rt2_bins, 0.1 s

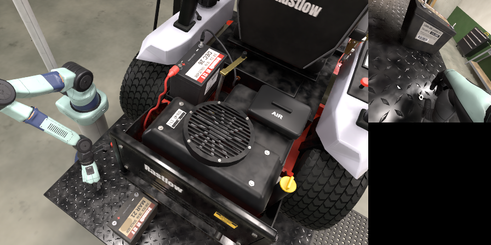R 344 -282 666, 0 0 -100, 79 -61 0, 12, tips 17 28 107, 17 66 108, 6 43 74, -10 41 66, -21 39 60. Camera 859 -480 1929, -23 50 -83, 84 54 9

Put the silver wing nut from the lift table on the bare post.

0 128 128 128 128 128 128 224 128 128 128 128 128 128 128 128 128 128 128 128 128 128 128
